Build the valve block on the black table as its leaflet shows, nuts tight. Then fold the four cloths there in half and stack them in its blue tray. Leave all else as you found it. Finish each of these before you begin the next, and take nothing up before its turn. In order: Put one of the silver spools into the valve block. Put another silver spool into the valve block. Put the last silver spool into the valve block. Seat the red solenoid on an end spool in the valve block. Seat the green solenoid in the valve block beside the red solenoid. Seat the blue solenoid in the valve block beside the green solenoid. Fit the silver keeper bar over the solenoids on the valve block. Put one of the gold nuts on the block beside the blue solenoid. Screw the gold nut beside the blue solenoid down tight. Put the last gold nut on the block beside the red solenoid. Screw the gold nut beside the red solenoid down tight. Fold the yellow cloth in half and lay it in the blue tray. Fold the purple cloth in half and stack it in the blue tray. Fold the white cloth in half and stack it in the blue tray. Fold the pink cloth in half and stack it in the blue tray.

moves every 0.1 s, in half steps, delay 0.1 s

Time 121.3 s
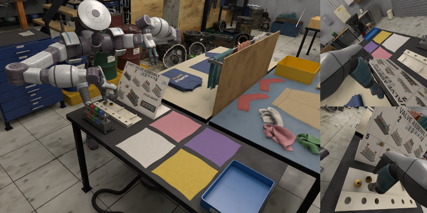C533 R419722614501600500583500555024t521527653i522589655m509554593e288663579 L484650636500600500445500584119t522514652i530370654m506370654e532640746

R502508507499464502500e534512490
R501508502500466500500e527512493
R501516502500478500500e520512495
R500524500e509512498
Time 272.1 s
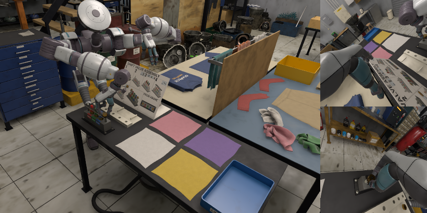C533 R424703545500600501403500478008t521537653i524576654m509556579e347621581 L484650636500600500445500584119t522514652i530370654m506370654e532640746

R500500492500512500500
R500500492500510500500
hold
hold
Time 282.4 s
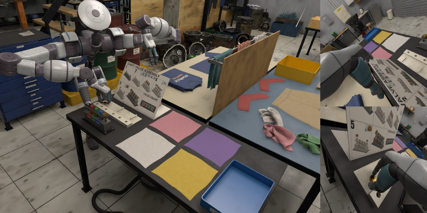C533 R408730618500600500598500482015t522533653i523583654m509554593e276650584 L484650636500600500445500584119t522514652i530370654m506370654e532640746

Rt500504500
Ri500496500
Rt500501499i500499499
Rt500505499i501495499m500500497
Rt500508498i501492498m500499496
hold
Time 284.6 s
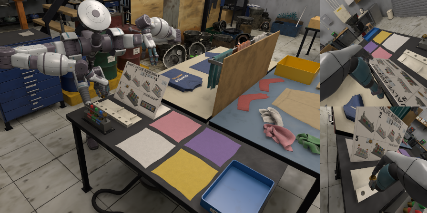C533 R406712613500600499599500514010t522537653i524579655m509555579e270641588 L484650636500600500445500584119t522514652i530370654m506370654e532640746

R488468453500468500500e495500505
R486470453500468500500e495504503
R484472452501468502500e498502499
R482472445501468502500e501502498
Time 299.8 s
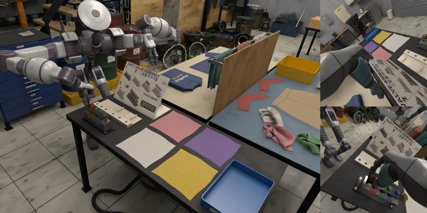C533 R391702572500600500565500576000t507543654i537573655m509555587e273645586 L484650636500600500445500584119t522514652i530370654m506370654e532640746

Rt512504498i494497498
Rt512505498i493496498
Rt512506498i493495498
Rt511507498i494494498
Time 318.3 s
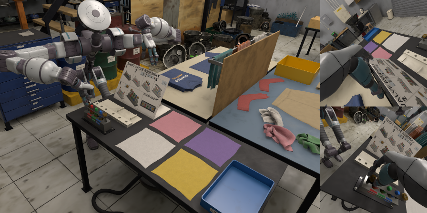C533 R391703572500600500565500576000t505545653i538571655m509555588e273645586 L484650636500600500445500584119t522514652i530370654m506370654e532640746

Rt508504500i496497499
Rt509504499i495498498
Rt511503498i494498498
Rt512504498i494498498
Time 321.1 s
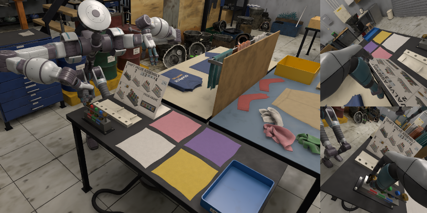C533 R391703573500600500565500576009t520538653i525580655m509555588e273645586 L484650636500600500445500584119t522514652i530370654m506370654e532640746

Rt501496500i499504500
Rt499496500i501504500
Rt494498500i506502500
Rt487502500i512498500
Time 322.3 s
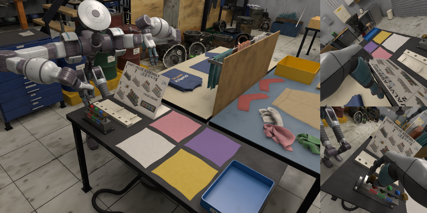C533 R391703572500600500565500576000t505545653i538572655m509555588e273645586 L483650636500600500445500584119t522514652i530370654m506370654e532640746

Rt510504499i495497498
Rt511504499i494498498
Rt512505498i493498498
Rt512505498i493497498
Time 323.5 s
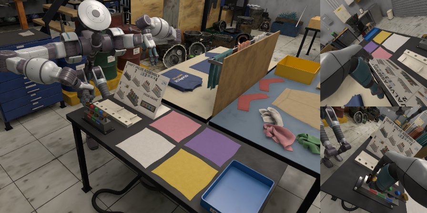C533 R391703572500600500565500576016t519534654i525584655m509555588e273645586 L484650636500600500445500584119t522514652i530370654m506370654e532640746

Rt485509500i515491500
Rt491510500i508491500
Rt500509499i501491499
Rt506510499i495491498
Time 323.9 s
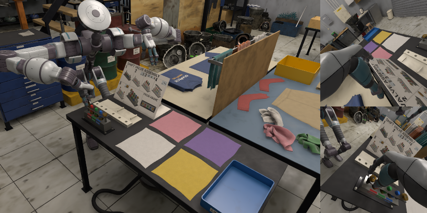C533 R391703572500600500565500576003t503542654i542575655m509555588e273645586 L484650636500600500445500584119t522514652i530370654m506370654e532640746

Rt508509499i495492498
Rt508505500i496496499
Rt508504500i496497499
Rt509503499i495497498
Rt511503499i494498498
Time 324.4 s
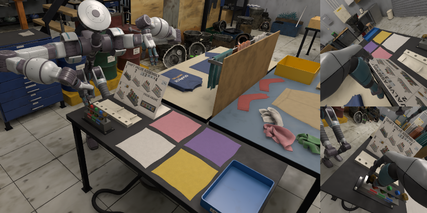C533 R391703572500600500565500576000t506544654i538572655m509555588e273645586 L484650636500600500445500584119t522514652i530370654m506370654e532640746

Rt512504498i493498498
Rt513504499i493497499
R500500500t513505499i493496499
Rt513506499i494495499
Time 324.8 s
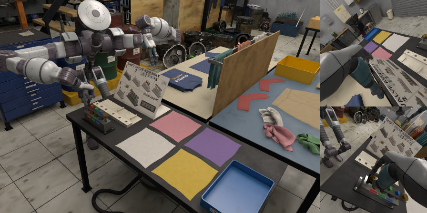C533 R391703572500600500565500576005t511540653i531577655m509555588e273645586 L484650636500600500445500584119t522514652i530370654m506370654e532640746

Rt511507498i496494498
Rt506498500i497503500
Rt504495500i499506500
Rt501496500i501505500
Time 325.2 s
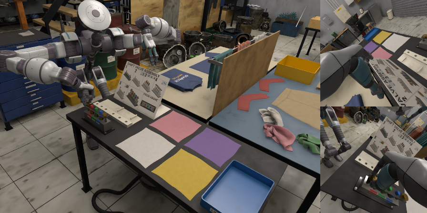C533 R391703573500600500565500576010t519537653i524580655m509555588e273645586 L484650636500600500445500584119t522514652i530370654m506370654e532640746

Rt494498500i507502500
Rt486503500i513497500
Rt484508500i516492500
Rt488510500i511491500
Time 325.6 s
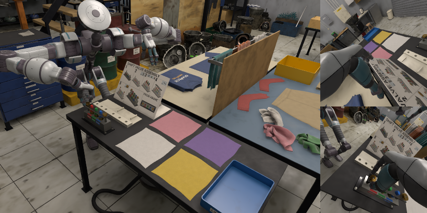C533 R391703572500600500565500576015t514534654i531584655m509555588e273645586 L484650636500600500445500584119t522514652i530370654m506370654e532640746

Rt497510499i504491499
Rt504510499i497491498
Rt507509499i494491498
Rt508506500i495495499
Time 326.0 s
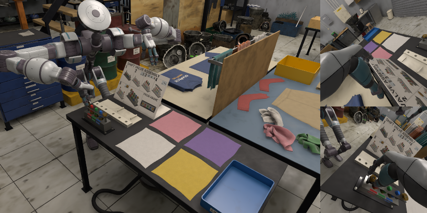C533 R391703572500600500565500576000t504545653i541572654m509555588e273645586 L484650636500600500445500584119t522514652i530370654m506370654e532640746

Rt508504500i496497499
Rt509503500i496498499
Rt511503499i495498498
Rt513503499i494499498
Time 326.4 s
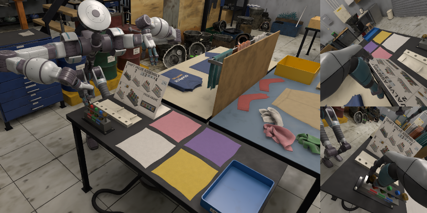C533 R391703572500600500565500576000t505544653i536572655m509555588e273645586 L483650636500600500445500584119t522514652i530370654m506370654e532640746

Rt514503499i493498498
Rt514504499i493497499
Rt514505499i494496499
Ri495495498
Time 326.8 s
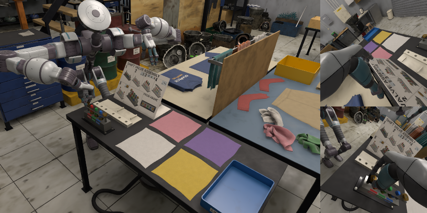C533 R391703573500600500565500576006t512540653i529577655m509555588e273645586 L484650636500600500445500584119t522514652i530370654m506370654e532640746

Rt508499500i496502500
Rt506496500i498505500
Rt504496500i500505500
Rt497498500i504503500
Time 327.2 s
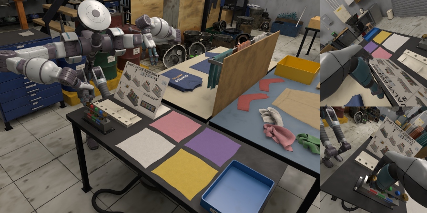C533 R391703572500600500565500576012t520536653i524582655m509555588e273645586 L484650636500600500445500584119t522514652i530370654m506370654e532640746

Rt489501500i511499500
Rt484506500i515494500
Rt485509500i514491500
Rt493510500i507491500
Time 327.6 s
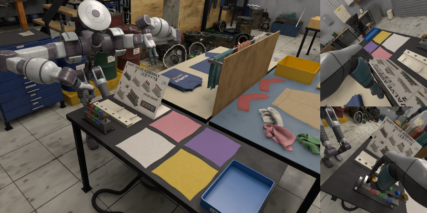C533 R391703572500600500565500576013t511536654i535582655m509555588e273645586 L484650636500600500445500584119t522514652i530370654m506370654e532640746

Rt501510500i499491499
Rt507510499i495491498
Rt509507499i495494498
hold
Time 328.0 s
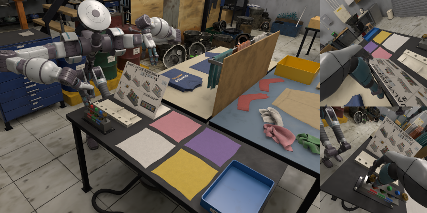C533 R391703572500600500565500576000t504544654i539571655m509556587e273645586 L484650636500600500445500584119t522514652i530370654m506370654e532640746

Rt508505500i496497499
Rt509504500i496497499
Rt510504499i495498498
Rt510504499i495498499
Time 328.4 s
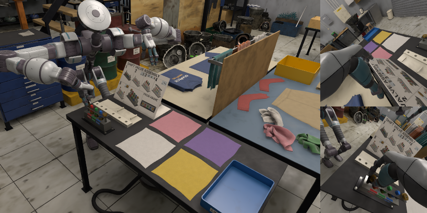C533 R391703572499600500565500576000t506543654i537572655m509555588e273645586 L483650636500600500445500584119t522514652i530370654m506370654e532640746

Rt510505498i495498498
Rt510505499i495498499
Rt509506498i495498498
Rt506507498
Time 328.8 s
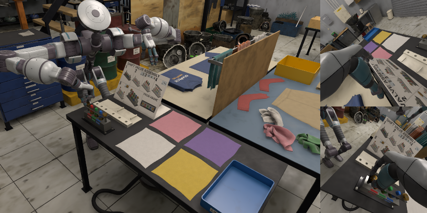C533 R390703573499600500565500576005t513540653i532575654m509555588e273645586 L483650636500600500445500584119t522514652i530370654m506370654e532640746

Rt503504499i498499499
Rt501498500i500505501
Rt500495500i501507501
Ri499506500
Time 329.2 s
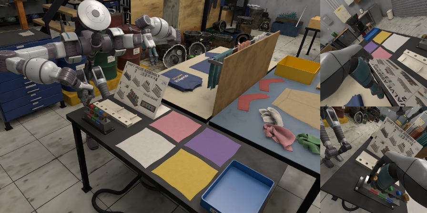C533 R390703573499600500565500576008t515538653i529578654m509555588e273645586 L483650636500600500445500584119t522514652i530370654m506370654e532640746

Rt502497500i497504500
Rt504498500i495502500
Rt505499500i495501500
Rt499500500i501500500
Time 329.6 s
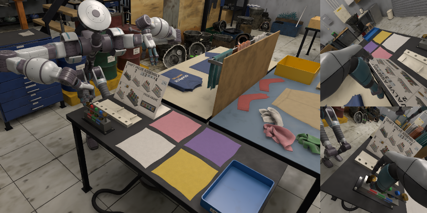C533 R391703572500600500565500576016t517534653i527585655m509555588e273645586 L484650636500600500445500584119t522514652i530370654m506370654e532640746

Rt500499500i500499500m500499503
Rt502498500i498499500m499499505
hold
R500500500500498500500t502496500i497503500
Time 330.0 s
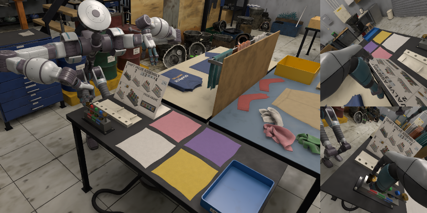C533 R391703572500600500565500576016t519533653i525584655m509554590e273645586 L484650636500600500445500584119t522514652i530370654m506370654e532640746

R500500500500494500500i499503500m500500501
R500502500500488500500
R502502501500482500500
R502500501500476500500
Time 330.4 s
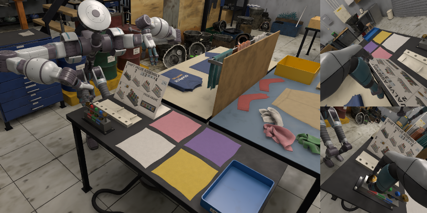C533 R391703572500600500562500579021t521529653i523587655m508554593e274645585 L483650636500600500445500584119t522514652i530370654m506370654e532640746

R502500501500470500500
R502502501500468500500
R502502501500468500500e533494486
R502500499500470500500
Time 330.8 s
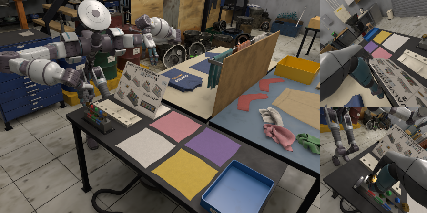C533 R391703573500600500545500589021t521529653i523587655m508554593e279646583 L484650636500600500445500584119t522514652i530370654m506370654e532640746

R502500499500472500500
R502502501499478502500
R500502500499486502500
hold
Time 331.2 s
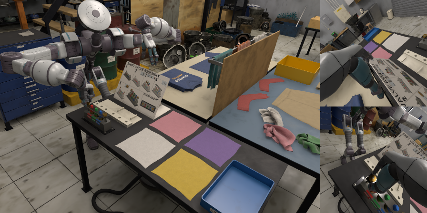C533 R391703572501600500528500596021t521529653i523587655m508554593e284646581 L484650636500600500445500584119t522514652i530370654m506370654e532640746

hold
Rt501502500i500499500
Rt500505500i500496500
Rt500506500i500495500
Rt500505500i500494500
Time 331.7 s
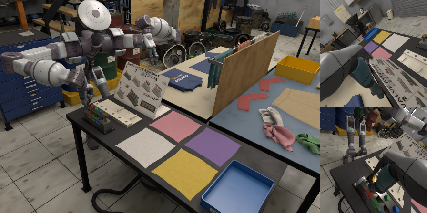C533 R391703573500600500525500597019t521531653i523586655m508554593e285646580 L483650636500600500445500584119t522514652i530370654m506370654e532640746

Rt500504500i500494500
Rt500501500i501494500
Ri500498499
Rt501511497i502489497m500500498
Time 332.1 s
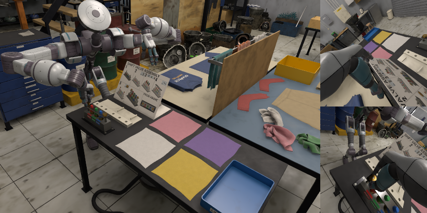C533 R391703573500600500525500597012t521534654i523580655m508554593e285645580 L484650636500600500445500584119t522514652i530370654m506370654e532640746

Rt502520494i503481494m500499496
Rt503525492i504476492
Rm500500496
Ri504475491m500500496
R500498500498498499500m500500496
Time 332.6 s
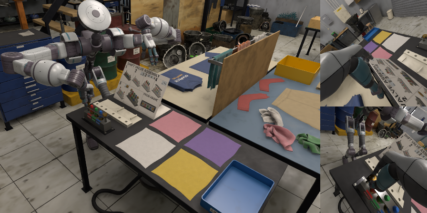C533 R391703572500600500525500597009t522537653i523580655m508554589e285646580 L484650636500600500445500584119t522514652i530370654m506370654e532640746

Rm500500496
hold
Rm500500496
hold
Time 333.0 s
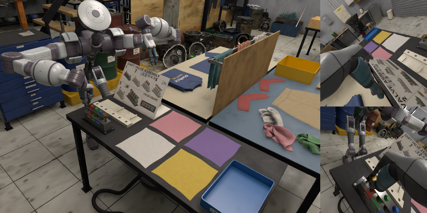C533 R391703572501600500525500597009t522537653i523580655m509554584e285646580 L484650636500600500445500584119t522514652i530370654m506370654e532640746

Rm500501497
hold
hold
R500498500500508500500m500501498
R498498499500516500500
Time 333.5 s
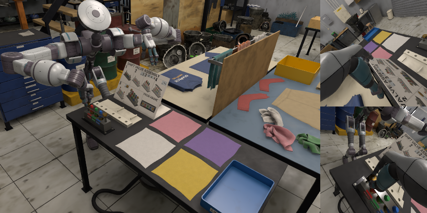C533 R391703572501600500525500597010t522537653i523580655m509555580e285646580 L484650636500600500445500584119t522514652i530370654m506370654e532640746

R498498499498520499500e484494506
R498498499498520499500
R500496500500520500500
R498498499500520500500
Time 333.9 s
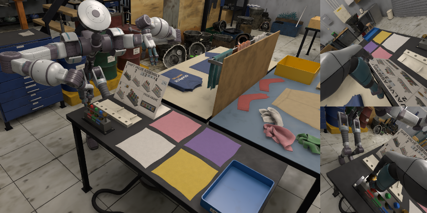C533 R391703572500600500537500593009t521537653i523579655m509556578e282645582 L484650636500600500445500584119t522514652i530370654m506370654e532640746

R500498500500520500500
R498496499498520499500
R498496499500520500500
R498498499500520500500
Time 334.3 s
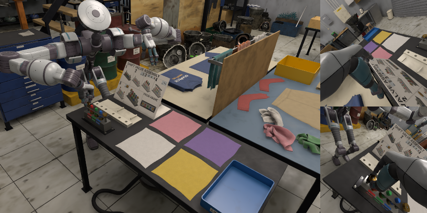C533 R391703573500600500549500587009t518538652i523578654m509556578e278646583 L484650636500600500445500584119t522514652i530370654m506370654e532640746

R501498498500520500500e481496507
R499498498498520499500t508523493i504478492
R499498498499522498500
R498498499501522498500
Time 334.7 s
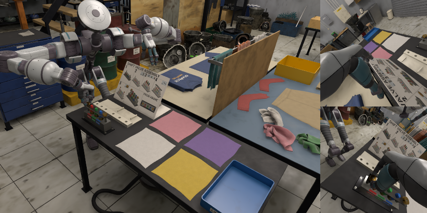C533 R391703573500600500561500579008t517538652i524578654m509556578e275646585 L484650636500600500445500584119t522514652i530370654m506370654e532640746

R498498499500520500500
R498498499500520500500
R498498499500522500500t510523493
R498498499498522499500e478496513
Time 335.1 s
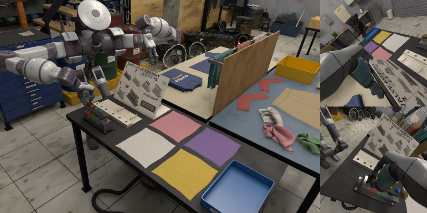C533 R391703573500600500571500570008t517538652i525577654m509556578e271646587 L484650636500600500445500584119t522514652i530370654m506370654e532640746

R498498499498522499500
R498498499501522498500t511523493
R498498499501522498500
R498498499500520500500t512523493
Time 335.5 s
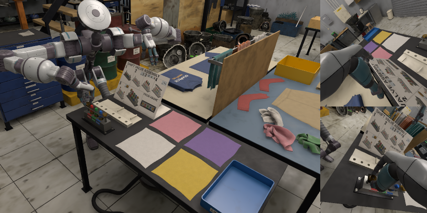C533 R391703573500600500581500559008t517538652i525578654m509556578e267646589 L484650636500600500445500584119t522514652i530370654m506370654e532640746

R496498499500520500500
R498498499500522500500
R496498499498522499500
R498498499498522499500t512523493
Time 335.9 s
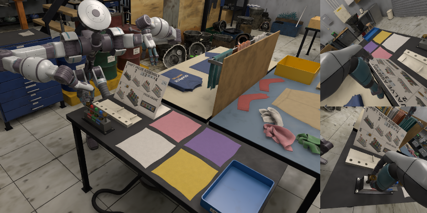C533 R391703573500600500588500547008t518538652i525578654m509556578e264646591 L484650636500600500445500584119t522514652i530370654m506370654e532640746

R498498499500522500500e480494513
R496498499500520500500
R498498499500514500500
hold
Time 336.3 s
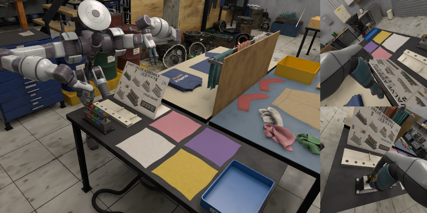C533 R391703572500600500594500534008t520539653i525578654m509556578e261646592 L484650636500600500445500584119t522514652i530370654m506370654e532640746

hold
hold
Rt511522492
R498498501498504499500
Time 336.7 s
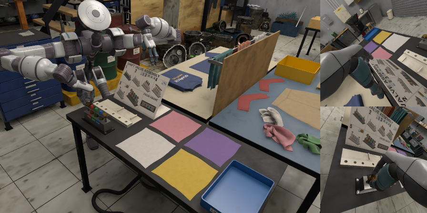C533 R391703572500600500595500532008t520539653i525578654m509556578e260646593 L484650636500600500445500584119t522514652i530370654m506370654e532640746

R498498501498510499500
R498498501500516500500
R498498499500518500500
R498498499500518500500
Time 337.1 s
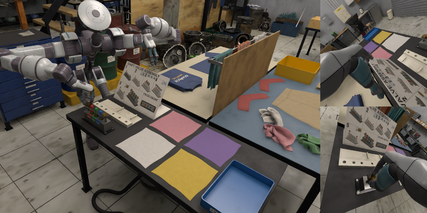C533 R391703572500600500597500525008t521539652i525578654m509556578e259646594 L484650636500600500445500584119t522514652i530370654m506370654e532640746

R498498501500518500500
R496498501500518500500
R498498499500520500500
R498498499500520500500
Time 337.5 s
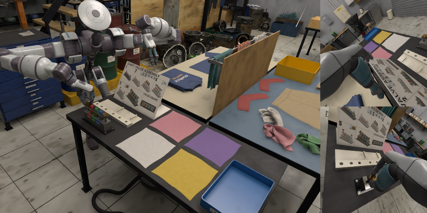C533 R391703572500600500599500514008t521539652i525579654m509556578e257646595 L484650636500600500445500584119t522514652i530370654m506370654e532640746

R498498499500518500500t511523493i502478493
R498498499498516499500e490496508
R498498499498512499500
R498498499500510500500
